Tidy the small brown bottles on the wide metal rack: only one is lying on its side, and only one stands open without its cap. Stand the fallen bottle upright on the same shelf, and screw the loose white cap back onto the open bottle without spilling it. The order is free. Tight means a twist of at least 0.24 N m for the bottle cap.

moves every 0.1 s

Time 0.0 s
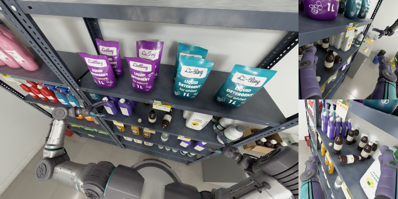C551 R574626288435519573566466567083t500450596i508549597m492549597e577569252 L442607319596514525528479406083t500550596i508451597m492451597e399628260

hold
R500501500 L500501500
R500505500e500505500 L500505500e500506500
R500511500e499511500 L500511500e500512500
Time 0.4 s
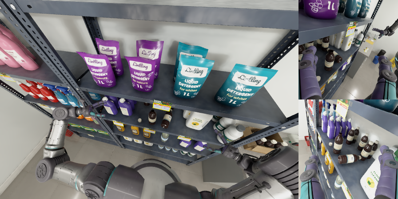C551 R574627288435519574566466567083t500450596i508549597m492549597e577568252 L442607319596514525528479406083t500550596i508451597m492451597e399627260

R500516500e499516500 L500515500e500516500
R500520500e501520500 L500519500e500519500
R500524499e503523501 L500524499e500522499
R500524499e503523502 L500525499e500523498
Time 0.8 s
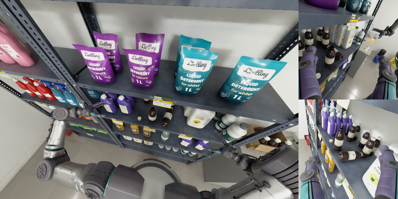C551 R574627288435519574566466567083t500450596i508549597m492549597e578570252 L442608319596514525527479406083t500550596i508451597m492451597e399628259

R500521500e501521501 L500521500e500520499
R500520500e500520500 L500519500e500519500
R500520500e500520500 L500520500e500520500
R500518500e499519499 L500519500e500520500
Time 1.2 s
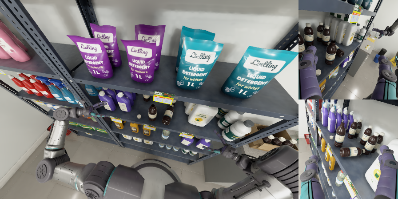C551 R574628288435519574566466567083t500450596i508549597m492549597e578570253 L441609319596514525528479406083t500550596i508451597m492451597e399629259

R500519500e499519499 L500519500e500520500
R500520499e500521500 L500520500e500521500
R500521500e501521500 L500521500e500521500
R500519500e500520500 L500519499e500520500
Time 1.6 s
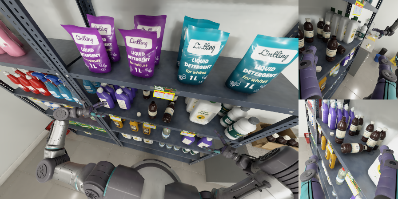C551 R574628288435519573566466567083t500450596i508549597m492549597e578570252 L441609319596514525528479406083t500550596i508451597m492451597e399629259

R500519500e500519500 L500519499e500519500
R500520500e500520500 L500519500e500519500
R501519500e499520500 L500519500e500520501
R500519499e499520500 L500520500e500520500
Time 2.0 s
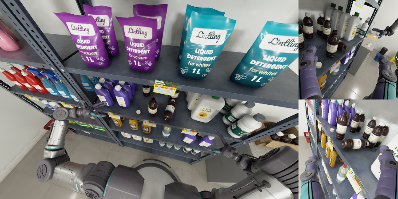C551 R574628288435519574566466567083t500450596i508549597m492549597e578569252 L441609319596514525527479406083t500550596i508451597m492451597e399627259

R500520499e500520500 L500520500e500520500
R500520500e500520500 L500519500e500520500
R500520500e500520500 L500520500e500520500
R500518500e499519499 L500519500e500520500
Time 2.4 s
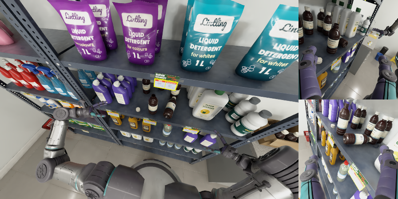C551 R574628288435519574566466567083t500450596i508549597m492549597e578569252 L441609319596514525528479406083t500550596i508451597m492451597e399627259

R500515500e496517498 L500514499e500518501
R500509500e496512498 L500509499e500512502
R500504500
hold
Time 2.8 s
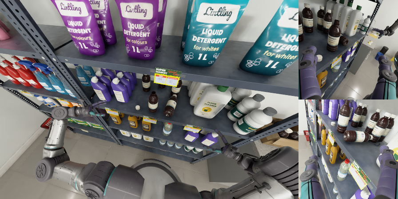C551 R574626288435519574566466567083t500450596i508549597m492549597e577569252 L441607319596514525527479406083t500550596i508451597m492451597e399627260

hold
hold
R500500499
R500500500 Lt500499500i500502500m500502500
R498500502 L502502502499499501500t500495500i500505500m500505500
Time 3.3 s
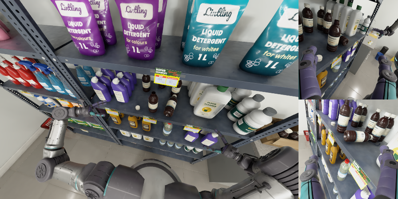C551 R574626288435518574566466567083t500450596i508549597m492549597e577569252 L442607319596514525528479406083t500549596i508452597m492452597e399628260

R496501505500499501500 L504503504497499503500t500492500i500508500m500508500
R492503510501499503500 L507506506495498507500t500489500i500510500m500510500
R489505516501499504500 L510509509493496510500t500489500i500511500m500511500
R484506521501499505500 L514512512490494513500t500491500i500510500m500510500
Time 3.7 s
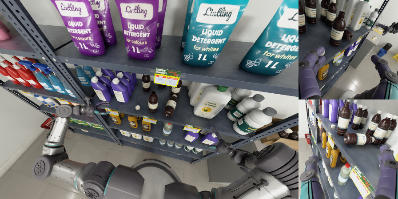C551 R570628294433515573566468568083t500450596i508549597m492549597e577570254 L445611323592528528535474410063t500538596i508463597m492463597e398624261

R480507525501499506500 L518515515488493516500t500493500i500504500m500504500
R475508528502500506500 L521518518486492518500i500504500m500504500
R472509530502502507500 L523520519485490520500t500497501i500507500m500507500
R469508529501503507500 L524521519485489520500t500506500i500501500m500501500
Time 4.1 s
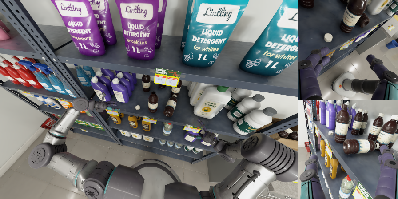C551 R558631307433506574570474566083t500450596i508549597m492549597e577575262 L455619331575559529555468423052t500532597i508470597m492470597e400613269

R468508528500504507500 L524522519485489520500t500503500i500501500m500501500
R466507526500505507500 L524522519486489521500t500499499
R465506524500507507500 L524521519486488521500t500486499i500509499m500509499
R463506522499508506500 L523521519487487520500t500498500i500499500m500499500
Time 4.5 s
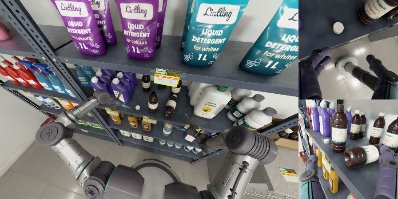C551 R543634318439499579578482560083t500450596i508549597m492549597e572580270 L465630340547585524577474441046t500529596i508473597m492473597e410598282

R462505521498509506500 L523520519487486520500t500500499
R461502518497511506500e475507516 L522519519487485520500t500504500
R461501515496513506500e472505514 L520517520487485519500
R464501510495512505500e473504511 L517511520488486516500
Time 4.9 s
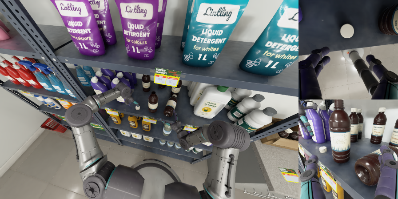C551 R525635326454499589588492546083t500450596i508549597m492549597e562583277 L473638348516598512593489464052t500532596i508469597m492469597e431589297

R468500507495511504500 L514506518489487513500
R474500504496510503500 L510503514491490510500
R480499502496508502500 L506501510494492507500
R486499502497506502500 L503500506496495504500
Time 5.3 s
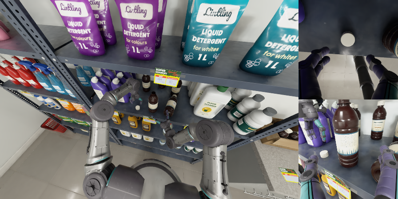C551 R515636328466503594594499534083t500450596i508549597m492549597e553584279 L477639354501600501598499479052t500532596i508469597m492469597e449592304

R491499501 L502500503498497502500
R496499500500501501500
R499500499500501500500
hold
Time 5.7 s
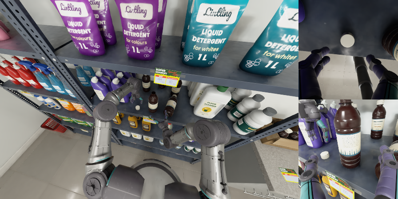C551 R513636328468503595595500532083t500450596i508549597m492549597e551584280 L477639354500600500598500481052t500532596i508469597m492469597e452593305

hold
R499500505 L500502500
R497500510 L500505501
R494501518 L499511501
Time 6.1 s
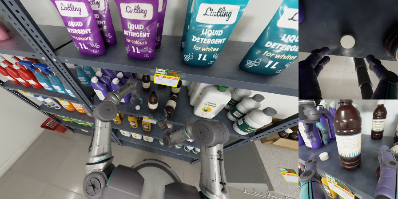C551 R512636331468503595595500532083t500450596i508549597m492549597e550585280 L477641355500600500598500481052t500532596i508469597m492469597e452594305

R492501525 L499516501
R491501529 L499518501
R490502530 L500519500
R490501529 L500518500
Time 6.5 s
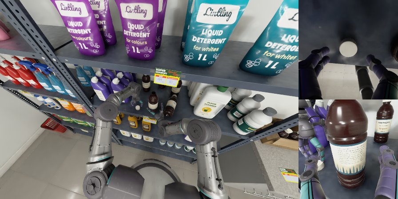C551 R508637344468503595595500532083t500450596i508549597m492549597e547589283 L477650355500600500598500481052t500532596i508469597m492469597e452597306

R491500526 L500516500
R493500522 L500513500
R494501518 L500510500
R496501513 L500507499
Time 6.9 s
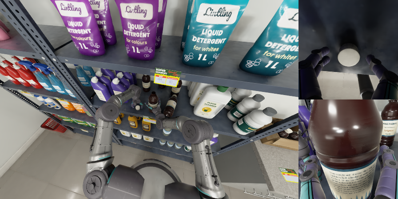C551 R505637354468503595595500532083t500450596i508549597m492549597e544594285 L477655355500600500598500481052t500532596i508469597m492469597e452599307

R498500507 L500504499
R499500503
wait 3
Rt500503500i500497500m500497500 Lt500496500i500503500m500503500
Rt500505500i500495500m500495500 Lt500495500i500504500m500504500
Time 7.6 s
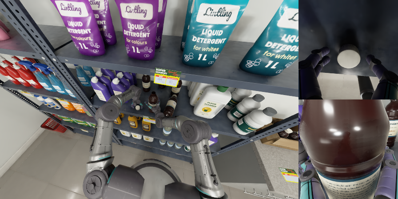C551 R504637355468503595595500532083t500451596i508549597m492549597e544596285 L477656355500600500598500481052t500531596i508469597m492469597e452600307

Li500504500m500504500
Rt500504500i500496500m500496500 Lt500497500i500505500m500505500
Rt500504500i500496500m500496500 Lt500498500i500505500m500505500
Rt500504500i500496500m500496500 Lt500496500i500505500m500505500
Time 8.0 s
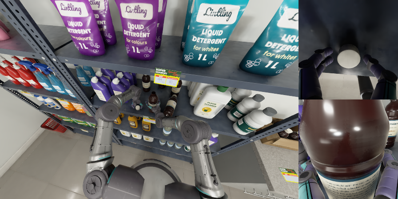C551 R504637355468503595595500532076t500456596i508543597m492543597e544596285 L477656355500600500598500481043t500527596i508473597m492473597e452600307

Ri500496500m500496500 Lt500495500i500505500m500505500
Rt500503500i500496500m500496500 Lt500495500i500505500m500505500
Ri500496500m500496500 Lt500495500i500505500m500505500
Rt500503500i500496500m500496500 Lt500495500i500505500m500505500
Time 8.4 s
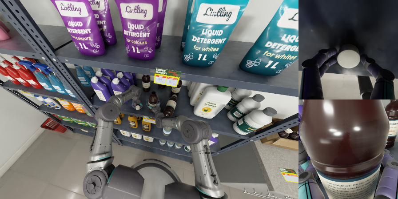C551 R504637355468503595595500532066t500460596i508538597m492538597e544596285 L477656355500600500598500481031t500522596i508479597m492479597e452600307

Rt500503500i500496500m500496500 Lt500494500i500506500m500506500
Rt500503500i500496500m500496500 Lt500498500i500506500m500503500
Rt500503500i500496500m500496500 Lt500492497i500506498m500506498
Rt500503500i500496500m500496500 Lt500478490i500516494m500517494
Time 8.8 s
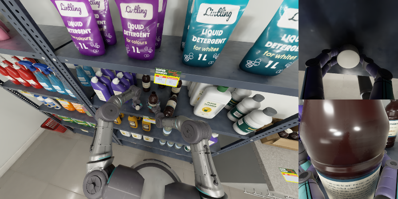C551 R504637355468503595595500532058t500464596i508533597m492533597e544596285 L477656355500600500598500481026t500520596i508483597m492482597e452600307

Rt500503500i500496500m500496500 Lt500467480i500525488m500526488
Rt500502500i500496500m500501500 Lt500466476i500527485m500528485
Rt500507500i500494500m500494500 Lt500467477i500527486m500530485
Rt500524497i500482498m500482498 Lt500468478m500530484
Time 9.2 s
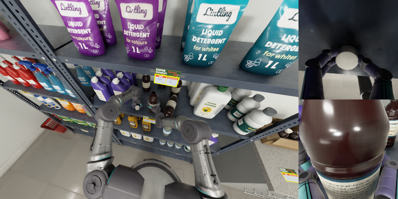C551 R504637355468503595595500532055t500465596i508532597m492532597e544596285 L477656355500600500598500481023t500516595i508484596m492482597e452600307

Rt500537489i500471493m500470493
Rt500538487i500468492m500468492
Rt500537486i500466490m500466490
Rt500534487
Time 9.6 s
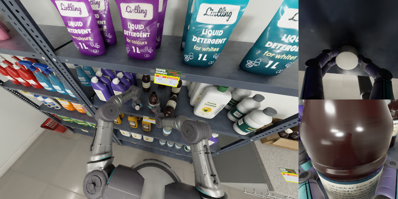C551 R504637355468503595595500532049t500470595i508531597m492531597e544596285 L477656355500600500598500481023t500516595i508484596m492482597e452600307

R501498499 L501498500
R501496499 L501496500
R500493496500499500500 L500492499
R498491490500498500500 L499487498
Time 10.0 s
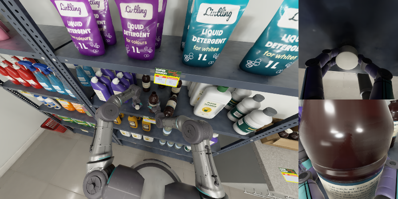C551 R504636354468504595595500532050t500470594i508531596m492531597e544594285 L477654355500600500598500481023t500516595i508484596m492482597e452599307

R496490482500497500500 L499483494
R495489473500496500500e501481492 L498481488e489488495
R494492465500494500500e502480490 L497481482
R492496457500492500500e503484491 L496482476
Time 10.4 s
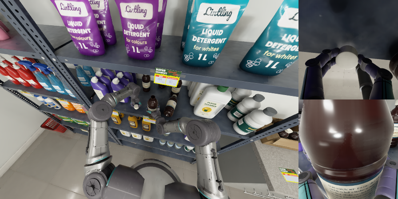C551 R502632341460504592592500540050t500470594i508531596m492531597e545587281 L476645349500600500598500481023t500516595i508484596m492482597e447593304

R492503455500491500500e502490495 L495483470
R493511459500492500500 L495485465
R494521467500492500500 L497486464
R496531475500493500500 L500486466
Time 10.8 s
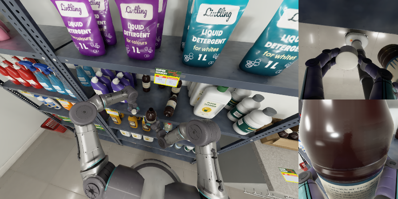C551 R499638326450503587587500550050t500470594i508531596m492531597e545587282 L475640336500600501598500481022t500516595i508484596m492482597e437584297

R498538482500493500500e501535515 L505485469e489488486
R500544487500494500500e505543515 L510484473e495490489
R501543491499495500500e502542511 L515484477e503490492
R501536494499496500500e506536507 L520486480499500501500
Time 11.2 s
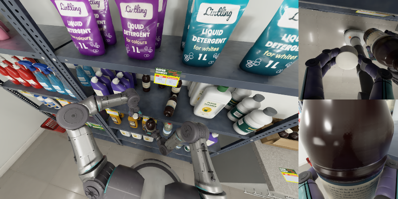C551 R498658319442504581581500558050t500470594i508531596m492531597e546604288 L480632323500600500598500481022t500516595i508484596m492482597e435578291

R501526495500497500500e509529504 L524490484
R501517496500498500500 L527493487
R500509498 L529496488
L529498489t500469480i500527486m500531483
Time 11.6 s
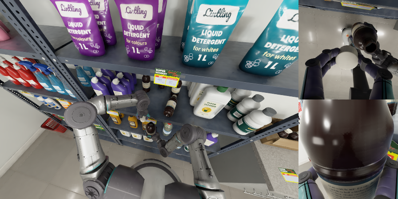C551 R499665318440503580580501560050t500470594i508531596m492531597e548614289 L492630317499600500598501481022t500516595i508484596m492482597e443574291

L526499491e520500502
L522499493500500499500e516501502
L516499495e512500502
L510500497
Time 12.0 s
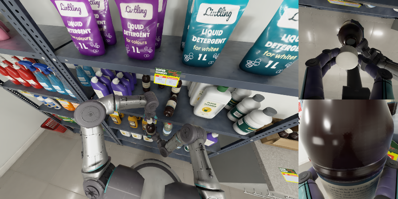C551 R499665318440503580580501560050t500470594i508531596m492531597e548613289 L501629315500600500598500481023t500517595i508484596m492482597e451573292

L505500498
hold
hold
hold
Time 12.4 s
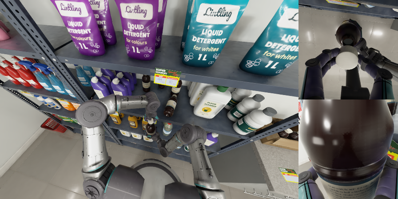C551 R499665318440503580580501560050t500470594i508531596m492531597e548613289 L501629315500600500598500481023t500517595i508484596m492482597e452573292

L500503501
L501506502
L501509502
L501511502
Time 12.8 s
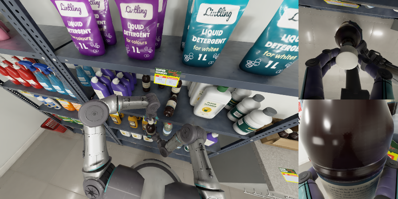C551 R499665318440503580580501560050t500470594i508531596m492531597e548613289 L502633316500600500598500481023t500517595i508484596m492482597e453574293

L501510501
L500508500
L500505500
L500503500
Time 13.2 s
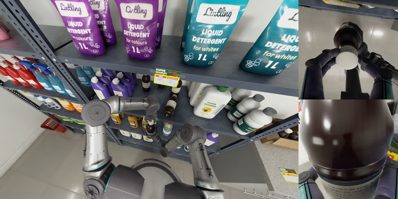C551 R499665318440503580580501560050t500470594i508531596m492531597e548613289 L502636316500600500598500481023t500517595i508484596m492482597e454575294

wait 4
L500499499
hold
L500499499
hold
hold
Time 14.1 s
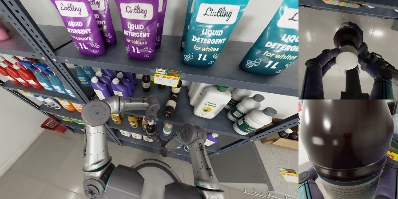C551 R499665318440503580580501560050t500470594i508531596m492531597e548613289 L502636316500600500598500481023t500517595i508484596m492482597e454575294

hold
L499501499
Rt500535489i500467490m500467490 L499502499
L500503499
L500504499
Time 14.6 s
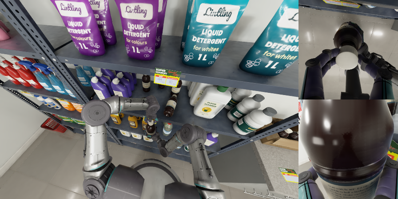C551 R499665318440503580580501560050t500470594i508531596m492531596e548613289 L502637316500600500598500481023t500517595i508484596m492482597e454576294

L500505499
L500505500
L500505500
L500505499
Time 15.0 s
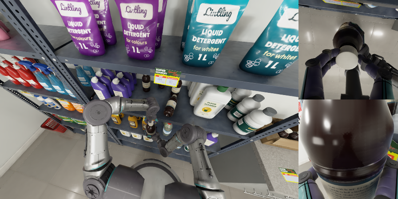C551 R499665318440503580580501560050t500470594i508531596m492531596e548613289 L502639316500600500598500481023t500517595i508484596m492482597e454576295

L500505499
L500505500
L500505500
L500506499
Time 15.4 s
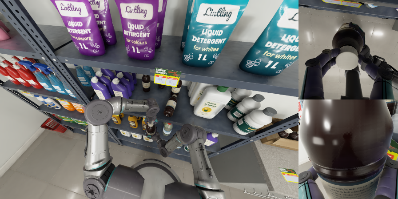C551 R499665318440504580580500560050t500470594i508531596m492531596e548614289 L502641316500600500598500481022t500517595i508484596m492482597e455577295

R500499499 L500499499
hold
hold
R500499500
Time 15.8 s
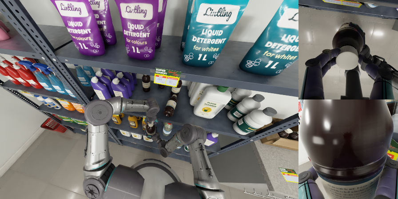C551 R499665318440503580580500560050t500470594i508531596m492531596e548614289 L502641316500600500598500481022t500517595i508484596m492482596e455576295

hold
hold
L500500499500502500500
L500501499500519500500
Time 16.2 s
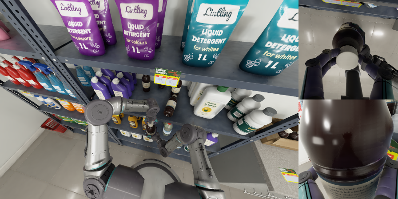C551 R499665318440503580580500560050t500470594i508531596m492531596e548614289 L502641316500600500598500480023t500517595i508484596m492482596e455577295

L500501499500538500500
L500501500500546499500
L500501500500549499500
L500501499500549500500
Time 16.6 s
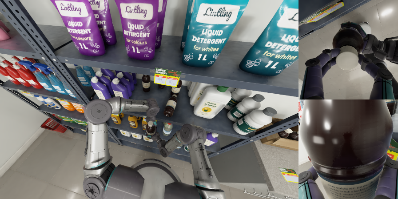C551 R499665318440504580580500560050t500470594i508531596m492531596e548614289 L502641316500600500565500424022t500517595i508484596m492482596e453579297

L499501499500549500500
L499501500500549500500
L500501500500549500500
L500501499499549500500
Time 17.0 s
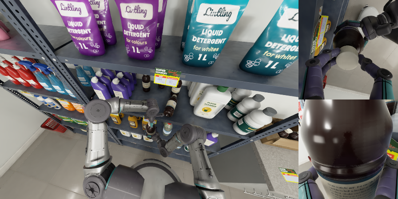C551 R499665318440504580580501560050t500470594i508531596m492531596e548614289 L502641316500600500506500400022t500517595i508484596m492482596e451582299

L500501499499549500500
L500501500500549500500
L500501500500550500500
L500500500500550499500
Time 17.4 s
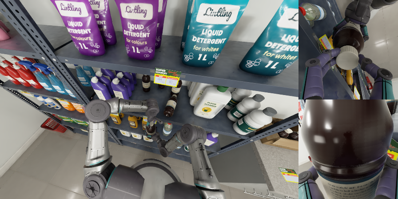C551 R499665318440504580580501560050t500470594i508531596m492531596e548614289 L502641316499600500429499430022t500517595i508484596m492482596e450585301

L500501500500549499500
L500501500500549500500
L500501500500549500500
L500501500500549500500
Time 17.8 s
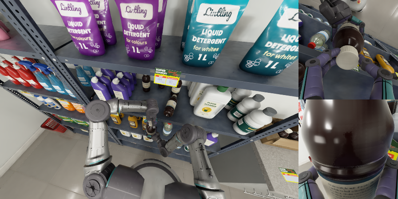C551 R499665318440504580580502560050t500470594i508531596m492531596e548614289 L502641316500600500400500497023t500517595i508484596m492482596e449588302

L500500500500549500500
L500500500500549500500t500468481m500530482
L500501500500549500500
L501501500500549500500
